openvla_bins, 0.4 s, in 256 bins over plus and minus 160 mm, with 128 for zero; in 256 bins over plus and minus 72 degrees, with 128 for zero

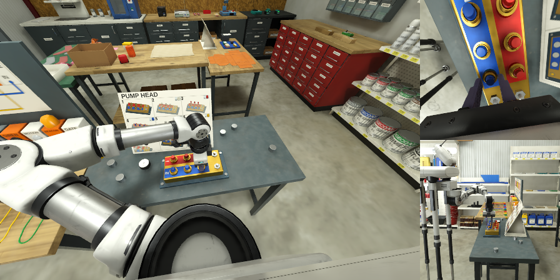R -39 103 597, 0 64 76, -13 -76 64, 34. Base. Head -7 50. Camera 606, 0 -65 -76

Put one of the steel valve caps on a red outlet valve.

144 98 130 128 127 129 117 128 128 128 128 128
